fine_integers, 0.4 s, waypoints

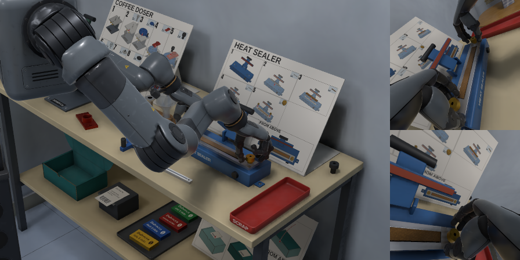R 594 -117 77, 0 1 -100, 99 -12 -1, 37, tips 17 20 124, 26 73 124, 6 74 125, -13 40 66. L 503 96 75, 1 1 -100, -90 43 -1, 37, tips 16 -20 123, 26 -73 125, 6 -74 124, -13 -41 66. Base. Camera -170 -1378 1001, 37 79 -50, 91 -41 2
59371,-11657,7660,-23408,-20819,-36,3691,1688,2004,12374,2594,7331,12434,560,7358,12479,-1311,4023,6627,50302,9648,7527,-16711,26433,11,3653,1643,-2043,12346,2593,-7337,12503,560,-7355,12420,-1314,-4053,6631,0,0,0

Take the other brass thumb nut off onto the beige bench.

59368,-11859,7504,-29176,-11777,23,3680,1659,1965,12376,2565,7326,12434,560,7363,12476,-1337,4088,6558,50493,9791,7513,-7098,30573,-113,3641,1648,-2030,12347,2627,-7338,12502,560,-7404,12420,-1330,-4044,6575,-4,0,-1
